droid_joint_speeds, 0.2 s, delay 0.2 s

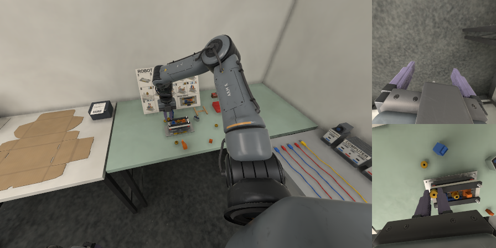R joints -15 119 -23 83 -53 33 -19, 339 -699 890, 0 0 -100, -94 -35 0, 20. L joints 27 -12 -37 84 18 -114 22, 488 -49 775, 0 0 -100, 0 -100 0, 94. Torso joints 308. Base. Head -84 44. Camera 169 -82 1446, 8 -72 -69, -99 -10 0

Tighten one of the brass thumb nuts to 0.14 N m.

[0.16, -0.28, 0.25, -0.11, -0.46, -0.27, 1.89, 1.00, 0.00, 0.00, 0.00, 0.00, 0.00, 0.00, 0.00, 0.00, 0.000, 0.000, 0.000, 0.00, 0.00, 0.00]
